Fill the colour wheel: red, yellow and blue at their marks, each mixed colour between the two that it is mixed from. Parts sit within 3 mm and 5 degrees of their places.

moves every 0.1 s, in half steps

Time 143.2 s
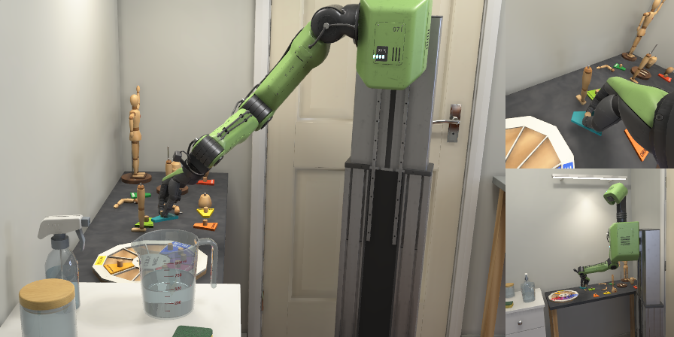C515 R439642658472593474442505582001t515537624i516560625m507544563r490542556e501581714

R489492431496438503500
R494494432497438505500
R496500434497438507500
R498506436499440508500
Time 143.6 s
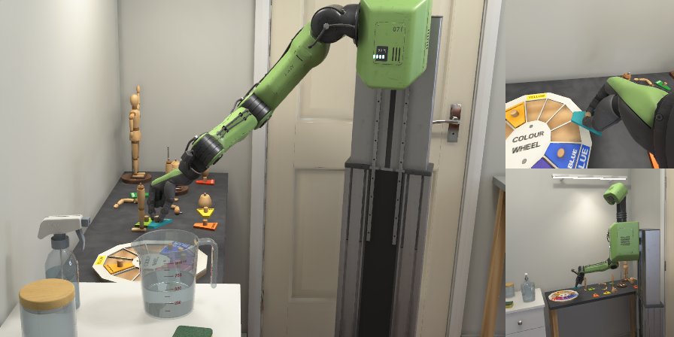C515 R438641643485591462411504546001t515537624i516560625m507544563r490542556e501580714

R500518445499446508500
R501534457499458506500
R502540473499472504500
R500534490498486500500
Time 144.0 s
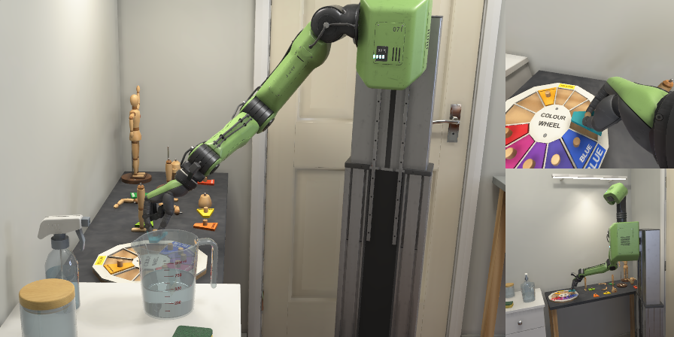C515 R438647633493591459401500515001t515537624i516560625m507544563r490542556e503583711

R500524500
hold
hold
hold
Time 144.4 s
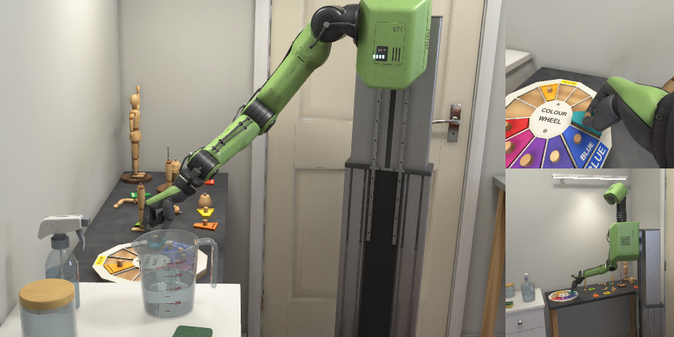C515 R438650633495591458401500513001t515537624i516560625m507544563r490542556e504584710

R500504498504500499500
R500508498506500499500
R500510498
R500512500
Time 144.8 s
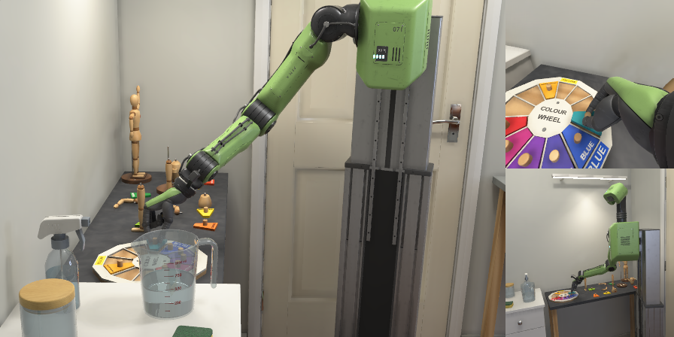C515 R438651633495592460401501513001t515537624i516560625m507544563r490542556e504584708

R500512500500500498500
R500510500
hold
hold
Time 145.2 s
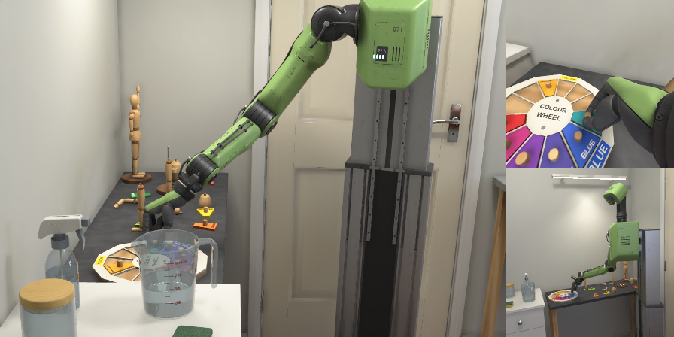C515 R438654633496592460401501513001t515537624i516560625m507544563r490542556e504585707

hold
R500500500t501507498i501493498
R500502500t499500500i500499500
R500500500t500499500i500501500
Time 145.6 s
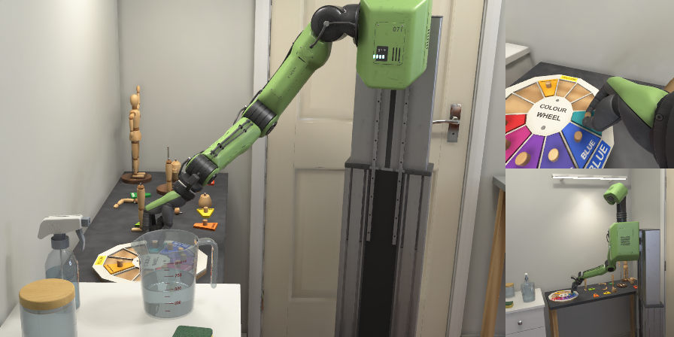C515 R438654633496592460401501513002t515536625i515560625m507544563r490542556e505585706

Rt500498500i500503500
R500498500t501497500i500504500
R500494500t500490500i499508500m500500502r500499502
R502486502500500502500t500488500i499509500m500499505r500499505
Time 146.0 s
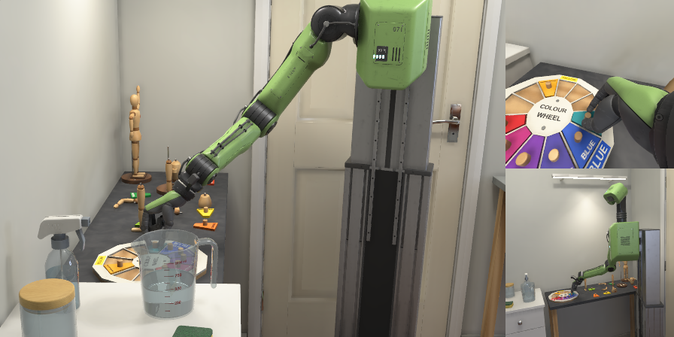C515 R438653633496592460401501513009t515531625i515566626m507544564r490542557e504584707

R503478504500502502500m500499504r500498506
R507466509500508500500i500503500m499500506r500499506
R513460518500514500500m499500506r500499505
R524466535501522496500m500500502r500500503
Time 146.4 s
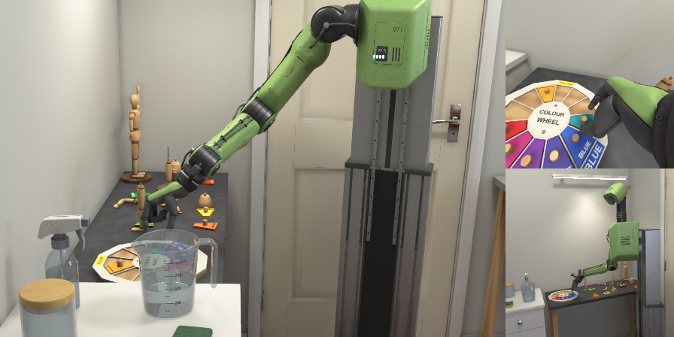C515 R439646635493592461402501519021t515522625i515572626m506543571r490540564e503583712

R534478549501530494500m500500502
R541490558501536492500m500500502r500500501
R544496562501538492500
R539500553499532494500
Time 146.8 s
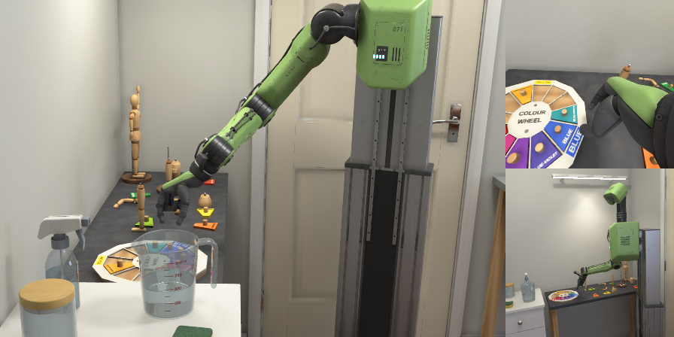C515 R447643648489592464410506543021t515522625i515572626m506543573r490540566e504581721

R528504538499524496500
R515504518502512498500
hold
hold
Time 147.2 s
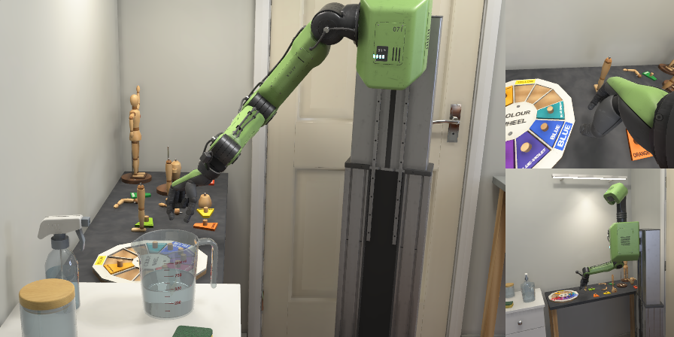C515 R451643653487593465415508553021t515522625i515572626m506543574r490540566e505580724

R500502500500500500500
hold
B500500499
B500500493
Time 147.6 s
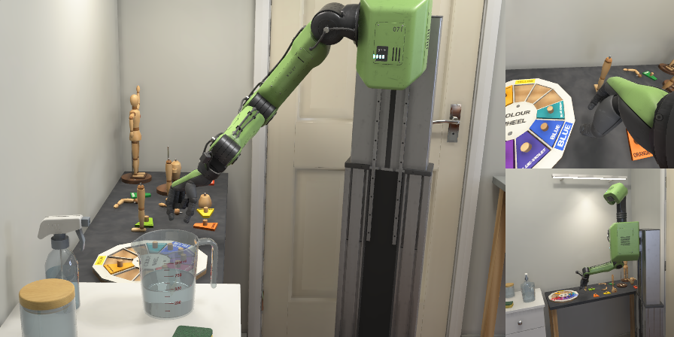C515 R451643653487593465415508553021t515522625i515572626m506543574r490540566e505580724

B500500483
B500500470
B500500458
R500500502 B500500448
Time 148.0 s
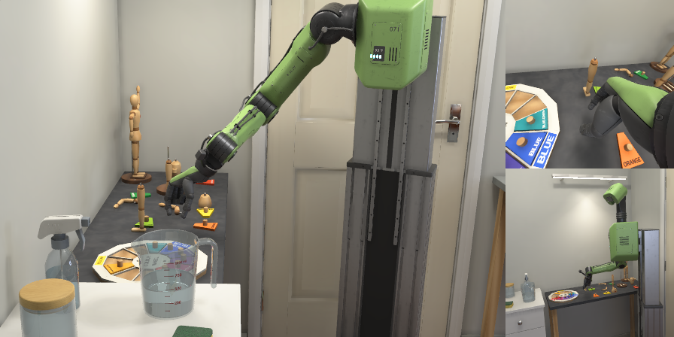C515 R447643665484593466420508560021t515522625i515572626m506543574r490540566e507580732

R500500502 B500500439
B500500432
R500498502 B500500428
B500500426
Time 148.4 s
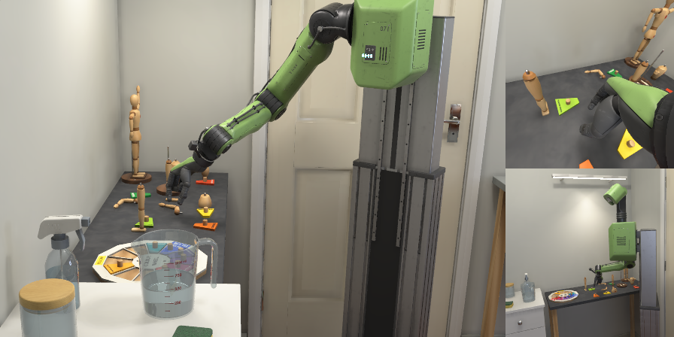C515 R443643697477593470434508574021t515522625i515572626m506543574r490540566e515580750

B500500424
B500500425
R502500500 B500500428
B500500434
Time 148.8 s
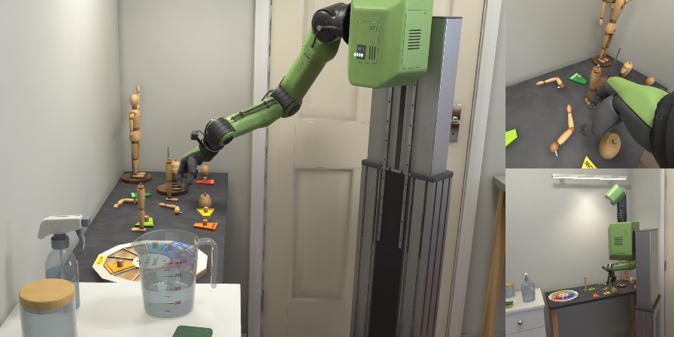C515 R446643732471593476452508587021t515522625i515572626m506543574r490540566e528580768

B500500441
B500500450
B500500461
R498498498 B500500472
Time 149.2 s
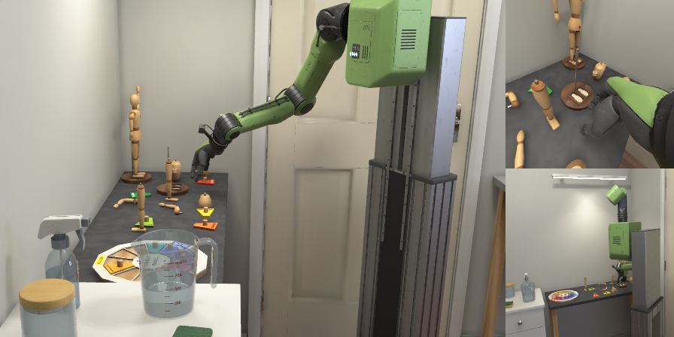C515 R453644756468593481466508594021t515522625i515572626m506543574r490540566e539580778

B500500484
R499500496
hold
hold
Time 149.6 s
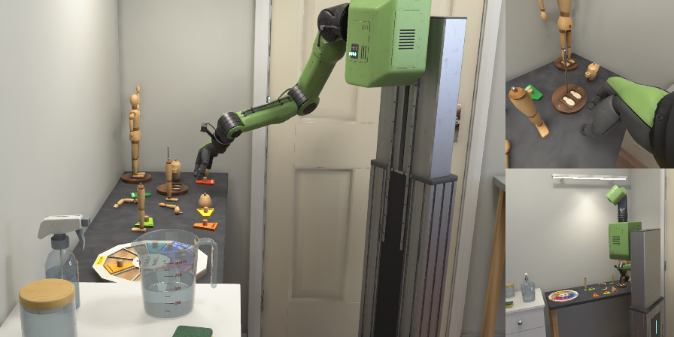C515 R455644759467593482469508595021t515522625i515572626m506543574r490540566e542580779

hold
hold
R495502519500516500500
R488504542502534500500
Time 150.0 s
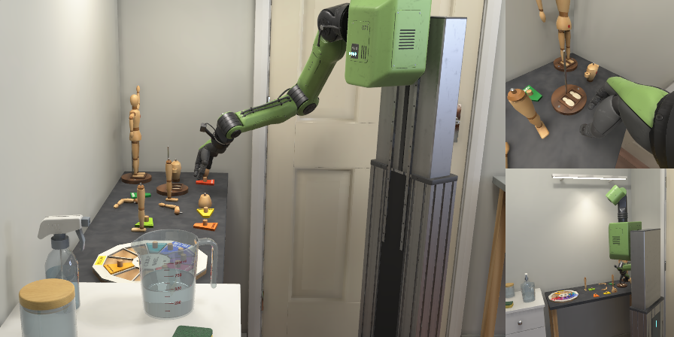C515 R454644761466593483474508596021t515522625i515572626m506543574r490540566e541581779

R485506561504550501500
R487506571504562501500
R493504572506568501500
R503502568508568501500
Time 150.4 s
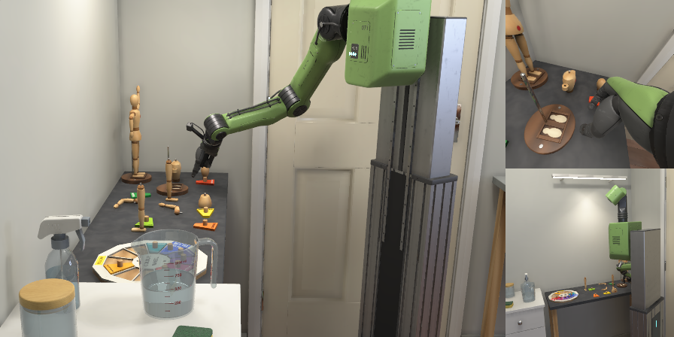C515 R451645776462593502517505598021t515522625i515572626m506543574r490540566e532581773

R512500561508564501500
R518500552510562500500
R523500543510558500500
R525500532510554500500
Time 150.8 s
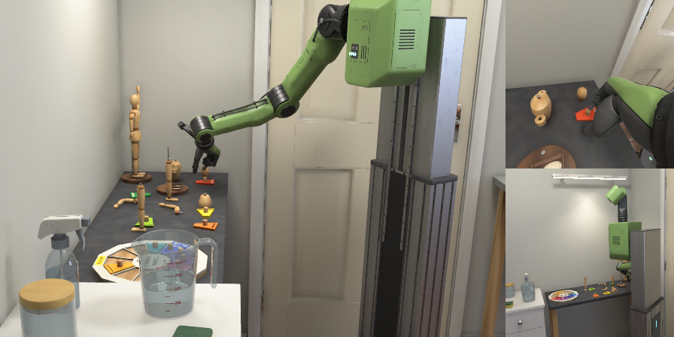C515 R455646788468591525560499580021t515522625i515572626m506543574r490540566e523581767

R526504524510548498500
R523506517508540499500
R516510510504524499500
R509512505500512500500
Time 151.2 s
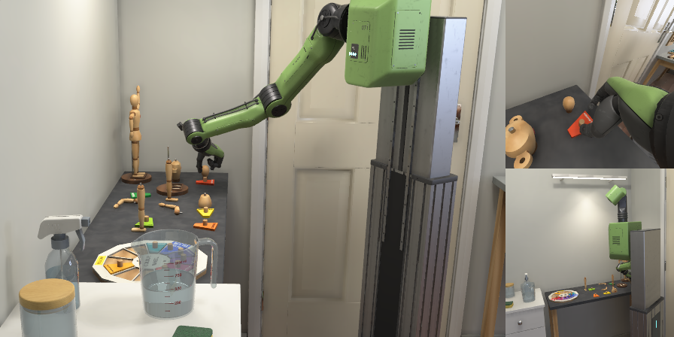C515 R460647793478590538581495559021t515522625i515572626m506543574r490540566e517580761

R504508501
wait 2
R500500500500500500500
hold
R500502500t500505500i500495500
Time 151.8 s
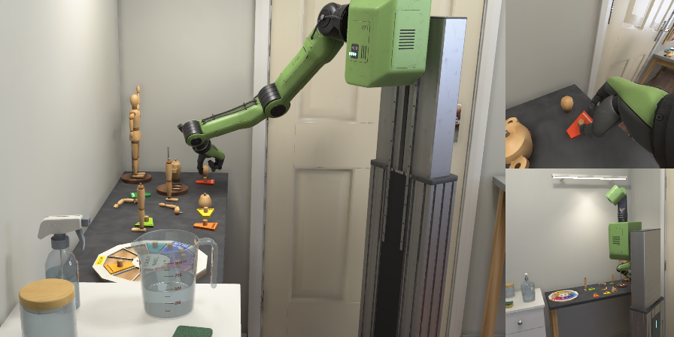C515 R460649793479590538582495557021t515522625i515572626m506543574r490540566e517580761

R498510502498500500500t500506500i500494500
R497520507496500503500i500494500
R495528509496500503500t500505500i500494500
R495528509494500503500t500505500i500494500
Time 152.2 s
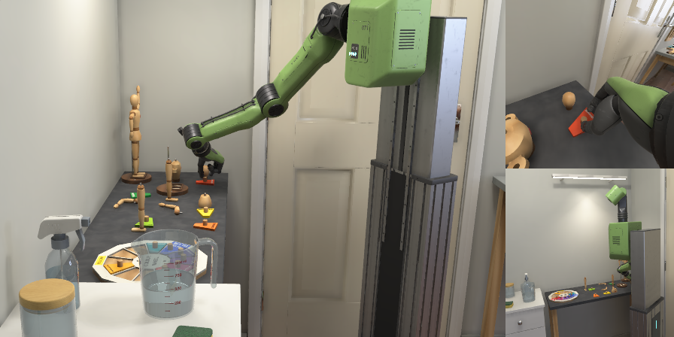C515 R460653794478591536582498557010t515529625i515565626m506543574r490540566e515579759

R495522507i501493500
R497514505496500501500t500505500i501493500
R498508502t500505500i501493500
Rt500505500i501493500
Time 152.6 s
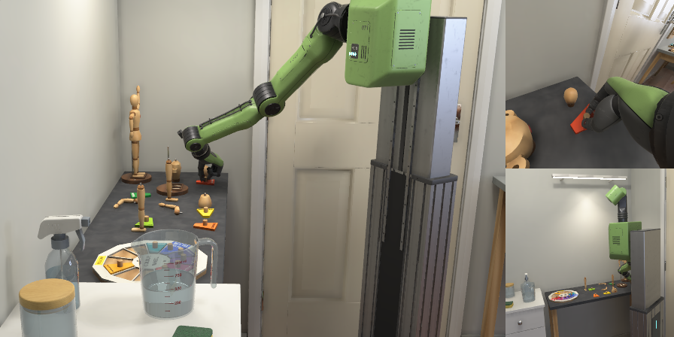C515 R459656795477591534582499557003t515533625i516559627m506543574r490540566e512578757

Rt500504499i501494498
Rt501509497i502489496m500500498r500500498
Rt501514495i502486494m500500497r500500497
Ri502487494m500500497r500500497
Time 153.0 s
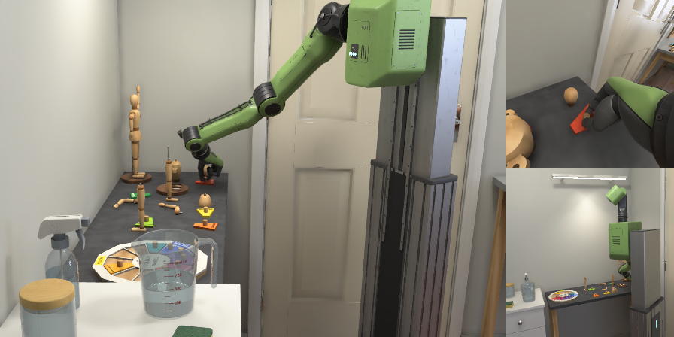C515 R459656795477591534582499557001t515534625i516557626m506543571r490540564e512578757

Rt501515495i502485494m500500497r500500497
R502490500502498500500m500500497r500500497
R502480498504498499500m500500497r500500497
R506476497506496499500
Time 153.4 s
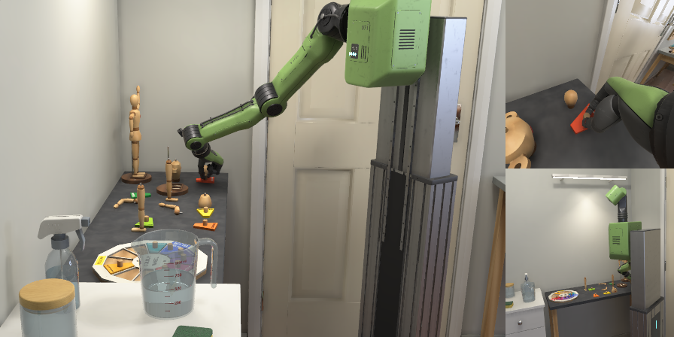C515 R459653795477591535581498558001t515534624i516557626m506543568r490540560e514579758

R510478496506492499500m500500497r500501497
R513482494506488501500
R515486494504486501500
R517488493504486501500m500500497r500501498
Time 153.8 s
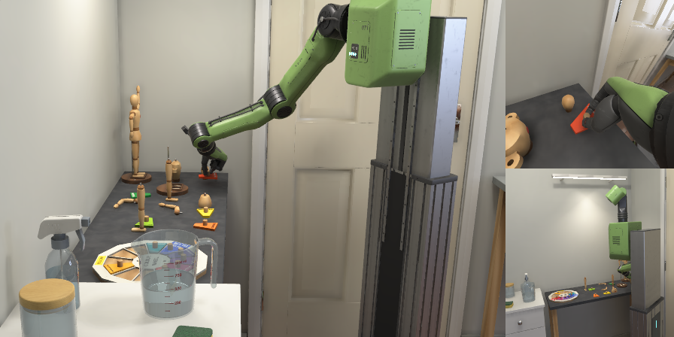C515 R462650794473589536575496565001t515534624i516557626m506544566r490541558e521581764

R517490491503484504500
R519492491501480504500
R521492491500478502500m500501499r500502499
R521494491500474502500
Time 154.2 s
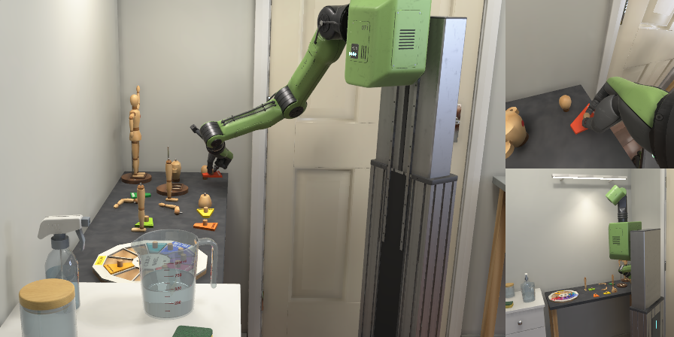C515 R466648792466588532564497576002t515534624i516557626m506544563r490543556e531582771

R521494491498470502500
R521494491498466502500
R519494489496462503500
R517496489496458501500
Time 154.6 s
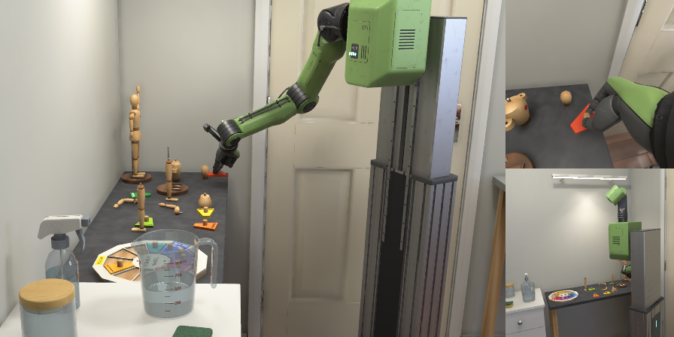C515 R470647789457588520541500591002t515534624i516557626m506545563r490544555e541579781

R515496492496454499500
R511498492495450497500
R505498493497446494500
R497500496499442494500
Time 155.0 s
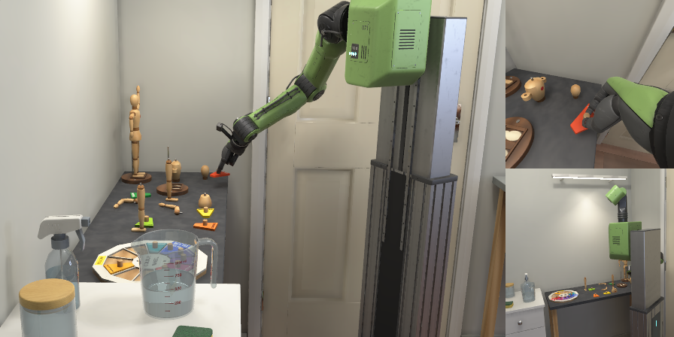C515 R472646787456590500503501600002t515534624i516557626m506545563r490544555e548571792

R491502497499440492500
R486504498499440492500
R480504501501440494500
R476506504501442494500
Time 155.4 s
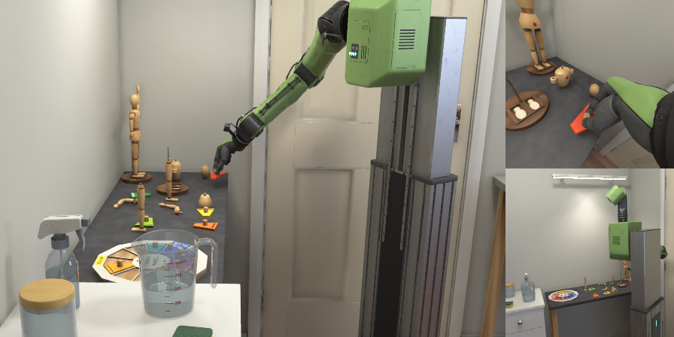C515 R468647786466592482459502591002t515534624i516557626m506545563r490544555e548560800

R472510504501446496500
R471514507502450498500
R471516507500454502500
R473522506501462504500
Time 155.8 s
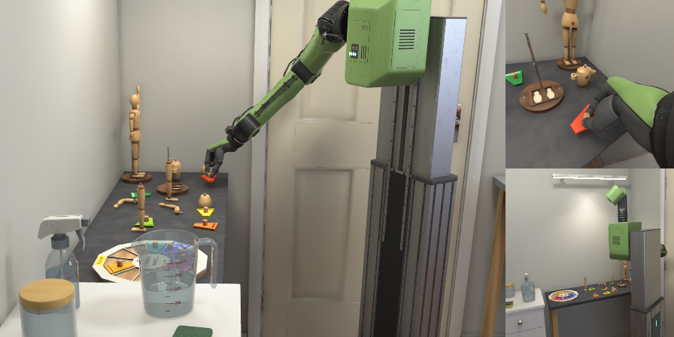C515 R463650788475593472428502570002t515534624i516557626m506545563r490544555e546557801

R478526503501472504500
R486526502501486504500
R494524501500494502500
R498514498
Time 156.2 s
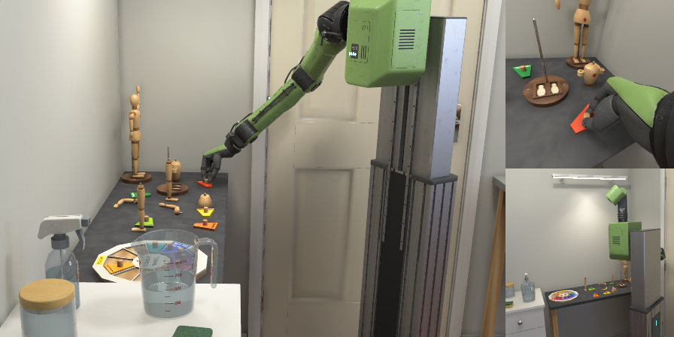C515 R460656788476592470421500562002t515534624i516557626m506545563r490544555e546564797

hold
hold
hold
R500502500t501507498i501492498
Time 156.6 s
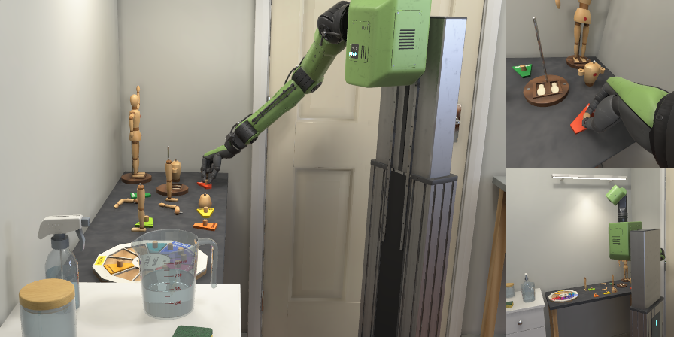C515 R460656788476592470422500562002t515534624i516557626m506545563r490544555e547564796

Rt501500500i500499500
R500500500t500498500i500501500
Rt500497500i500502500
R500498500t500497500i500504500
R500494500t500493500i499509499m500500502r500499502
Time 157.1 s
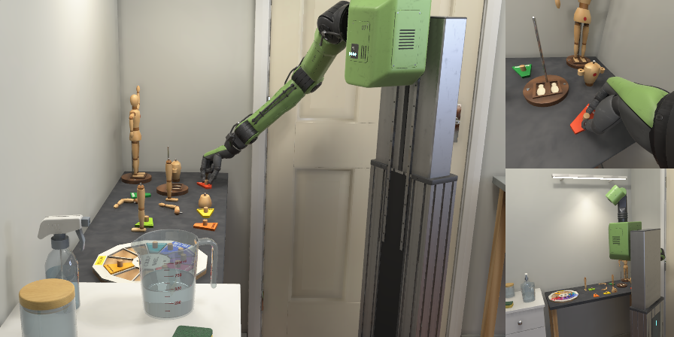C515 R460656788476592470422500562008t515530625i516561626m506545563r490544555e546564796

R500484500500502500500t500490500i499513499m500497504r500497506
R498474500500508500500t500492500m500499507r500497506
R496470503500524500500i500505500m500500504r500498506
R495470507500540500500m500501506r500499505
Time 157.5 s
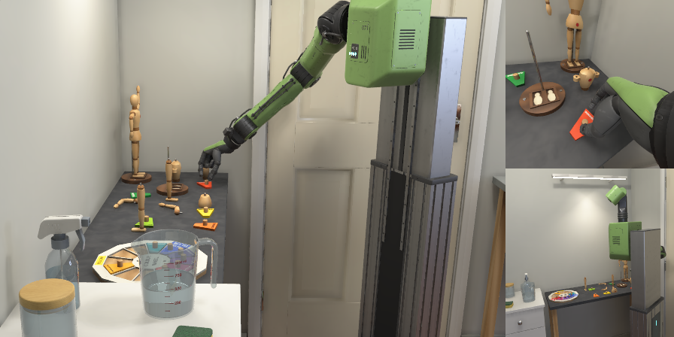C515 R459651789473592473430500572021t515522625i515572625m507543569r490540563e545560799

R495476507500550502500m500500505
R495482507501556504500r500500502
R497490505501558506500
R498494502501560506500
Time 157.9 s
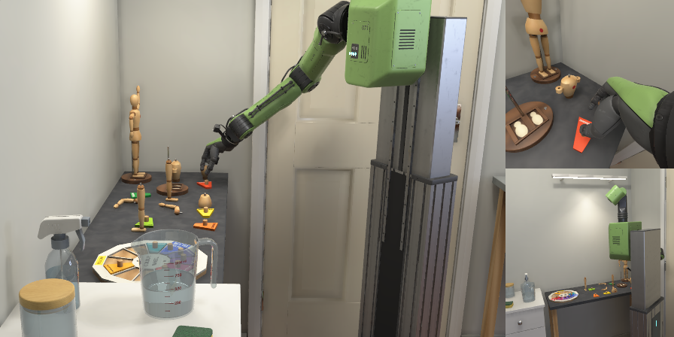C515 R458647791461591488466498594022t515521625i515572625m507543574r490540566e544564796

R500494500501562504500
R500494500501564504500
R502496498500562502500
R503498495500560500500
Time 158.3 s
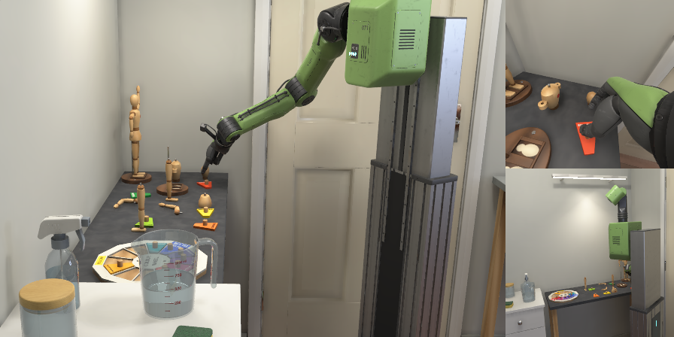C515 R458646791457590507513498599022t515521625i515572625m507543574r490540566e540574786

R503498493500558498500
R505498491500556498500
R504498489502554498500
R504498487501550496500
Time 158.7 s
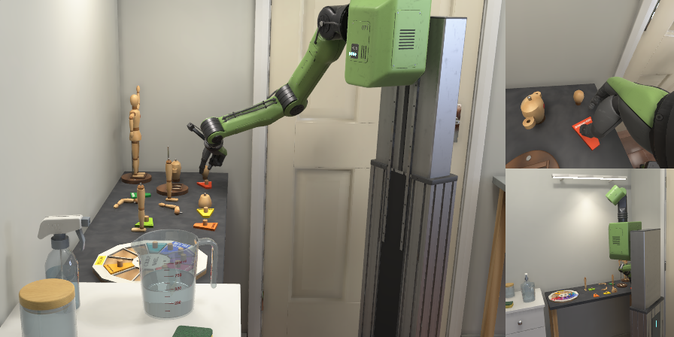C515 R459646789465591524552497585022t515521625i515572625m507543574r490540566e531581774

R504500485501548494500
R503500483501546494500
R503500483501540494500
R504500485501536494500
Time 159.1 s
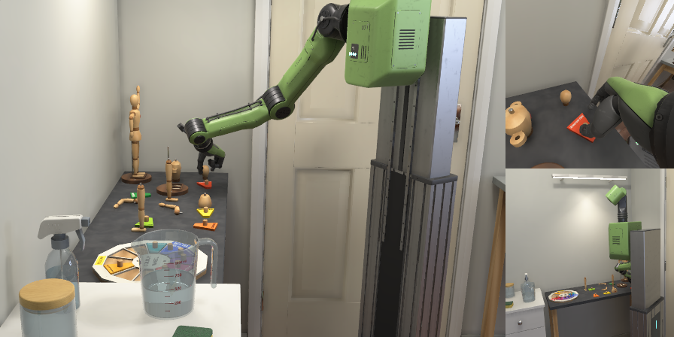C515 R460646786479592534577494564022t515521625i515572625m507543574r490540566e520581762

R504504487501530494500
R502504488499522494500
R501506492499514496500
R501510496498508498500
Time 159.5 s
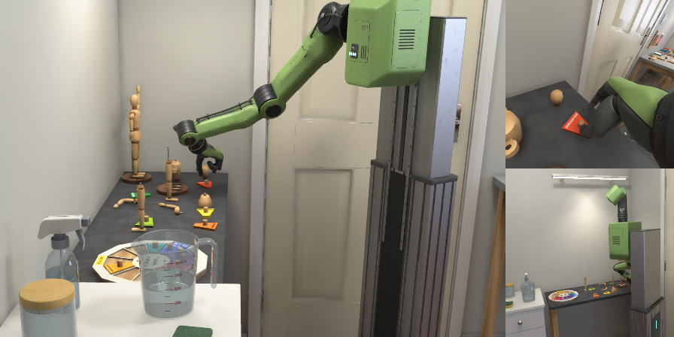C515 R461648784488593536585491551022t515521625i515572625m507543574r490540566e513579755

hold
hold
hold
R499510504500502502500t500506500i500495500
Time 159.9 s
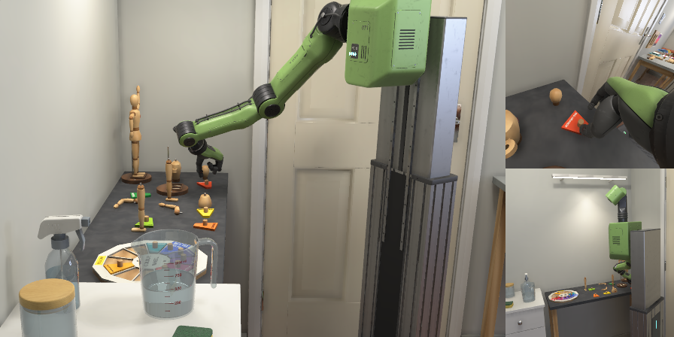C515 R461649784488593536586491551022t515521625i515572625m507543574r490540566e512579754

R497522507499504504500
R497528507497506505500t500505500i500495500
R497528509497506505500t500505500i500495500
R497522507t500505500i500495500
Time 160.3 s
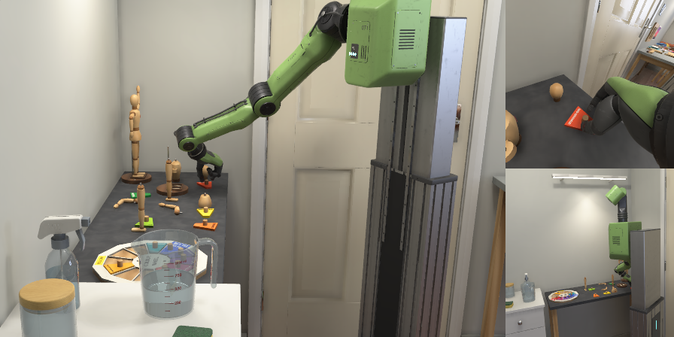C515 R461655786487593534588495547011t515528625i515566626m507543574r490540566e508577751

R499514504496500503500t500505500i500495500
R498506502t500505500i500495500
Rt500505500i500495500
R500500500t500505500i501495500
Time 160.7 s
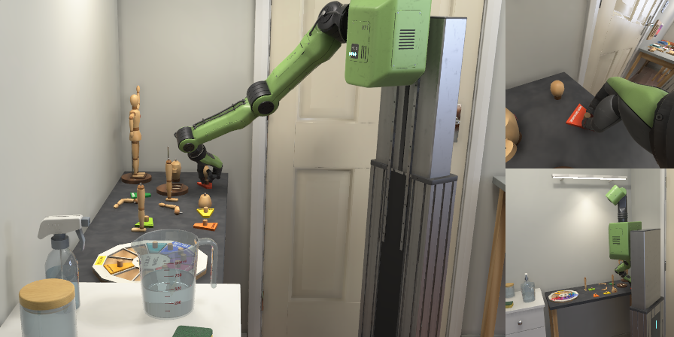C515 R460656786486593533588496547003t515534625i515560626m507543574r490540566e507576750

Rt500501499i500498499
Rt500505498i501494498m500500499
Rt501510496i502489496m500500497r500500497
R500498500t501514496i502488496
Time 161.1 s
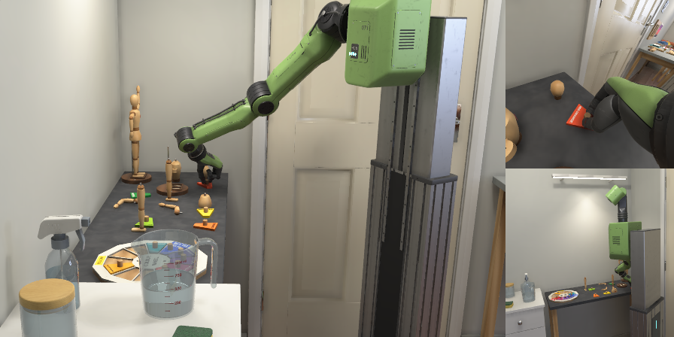C515 R460656786486593533588496547001t515535624i516559625m507543572r490540564e507576750

R500488500502500500500i502488496m500500497r500500497
R500478498504498497500m500500497r500500497
R499472496504496497500m500500497
R499470494504494497500t502512496m500500497r500500497
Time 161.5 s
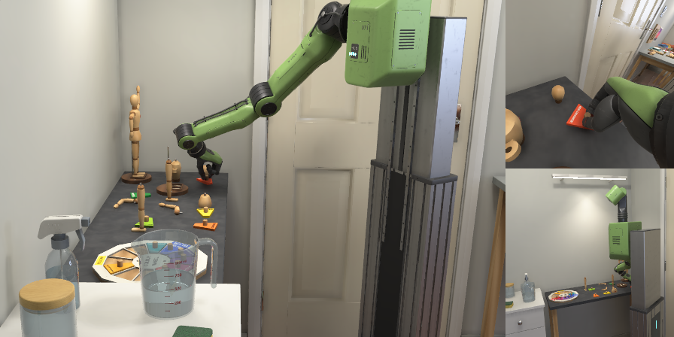C515 R460651786487593535587494549001t515535624i516559625m507543569r490540561e509578752

R496472490502488498500
R496476486500484500500m500500497r500501497
R496478484498480500500
R495480483496476501500m500500497r500501498
